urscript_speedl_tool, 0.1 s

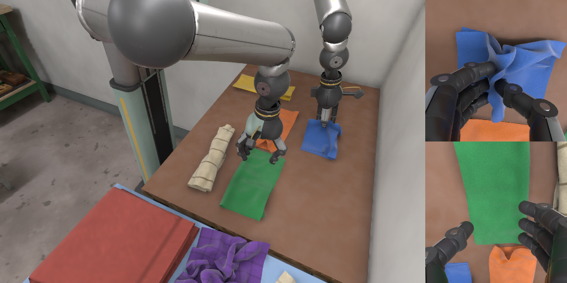R 124 526 481, 0 100 -1, -89 1 45, 56, tips 0 -38 145, 23 36 147, 0 36 146, -23 36 146. L 376 564 664, 16 98 -7, -43 0 -90, 0, tips 0 7 143, 23 -11 146, 0 -11 148, -23 -13 146. Base. Camera 1429, -1 70 71, 100 2 0

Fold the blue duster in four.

speedl(in_tool([0.000, 0.000, 0.000, 0.00, 0.00, 0.00]), a=5) # right
rq_move(142) # right
set_thumb([0.000, 0.000, 0.000]) # right
set_index([0.000, 0.000, 0.000]) # right
set_middle([0.000, 0.000, 0.000]) # right
set_ring([0.000, 0.000, 0.000]) # right
speedl(in_tool([-0.022, 0.003, -0.046, 0.03, 0.07, 0.00]), a=5) # left
rq_move(255) # left
set_thumb([0.000, 0.000, 0.000]) # left
set_index([0.000, 0.000, 0.000]) # left
set_middle([0.000, 0.000, 0.000]) # left
set_ring([0.000, 0.000, 0.000]) # left
set_base([0.000, 0.000, 0.00])
